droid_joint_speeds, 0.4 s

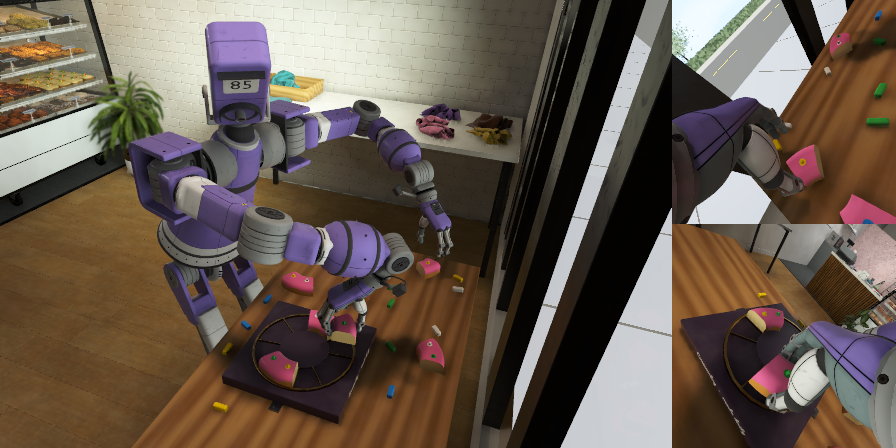R joints 112 8 -109 69 107 -107 -164, 467 -71 95, 0 0 -100, -72 -69 0, 51, tips 16 13 124, 24 79 125, 6 79 125, -10 43 56. L joints 113 86 -109 109 77 -37 11, 462 373 94, -1 0 -100, -96 29 1, 69, tips 15 -5 124, 24 -88 125, 6 -89 125, -10 -40 66. Torso joints 460. Base. Camera 924 -733 855, -51 69 -51, 79 61 3

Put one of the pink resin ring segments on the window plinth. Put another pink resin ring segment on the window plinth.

[-0.11, -0.03, -0.02, -0.08, -0.08, 0.06, -0.03, 0.63, 0.000, 0.000, 0.000, 0.000, 0.000, 0.000, 0.000, 0.000, 0.000, 0.000, 0.000, 0.000, -0.14, -0.08, -0.06, -0.09, -0.11, 0.19, 0.07, 0.29, 0.000, 0.000, 0.000, 0.000, 0.000, 0.000, 0.000, 0.000, 0.000, 0.000, 0.000, 0.000, 0.000, 0.000, 0.000, 0.000]
